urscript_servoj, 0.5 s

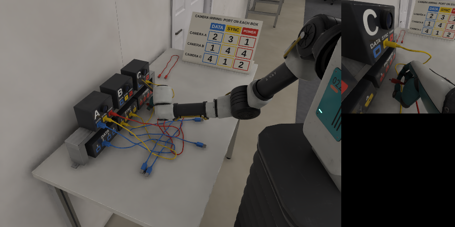R joints 13 28 62 -20 -66 129, 458 -602 20, 46 -22 -86, -43 -90 0, 2, tips 18 34 106, 19 57 109, 7 45 62, -10 43 56, -22 42 50. Torso joints 452. Base. Camera 398 350 722, -3 -79 -62, -100 3 1
servoj([0.2309, 0.4844, 1.0883, -0.3555, -1.1532, 2.2551])
rq_move(251)
set_thumb([0.018, 0.034, 0.106])
set_index([0.019, 0.057, 0.109])
set_middle([0.007, 0.045, 0.062])
set_ring([-0.010, 0.043, 0.056])
set_little([-0.022, 0.042, 0.050])
set_torso([0.452])
set_base([0.000, 0.000, 0.0000])

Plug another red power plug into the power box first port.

servoj([0.2468, 0.4717, 1.0394, -0.4212, -1.0884, 2.3283])
rq_move(255)
set_thumb([0.019, 0.039, 0.104])
set_index([0.020, 0.050, 0.105])
set_middle([0.007, 0.045, 0.063])
set_ring([-0.010, 0.042, 0.056])
set_little([-0.022, 0.042, 0.051])
set_base([0.000, 0.000, -0.0001])
